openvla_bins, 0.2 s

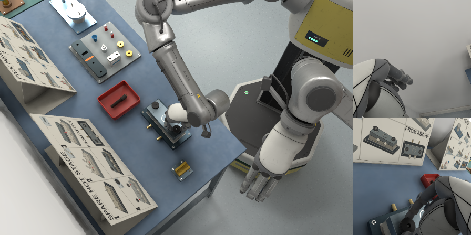R 0 36 1298, -3 40 91, -98 -20 6, 9, tips 16 32 134, 22 67 136, 7 48 69, -11 45 61. L 182 110 817, -2 40 92, 48 -80 36, 104, tips 9 10 133, 25 -112 135, 7 -113 135, -11 -113 131. Camera 1280, 3 -40 -92

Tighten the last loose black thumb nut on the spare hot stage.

128 128 128 125 159 198 0 129 128 128 128 128 128 128 128 127 128 129 127 128 128 128 128 128 128 255 128 128 128 128 128 128 128 128 128 128 128 128
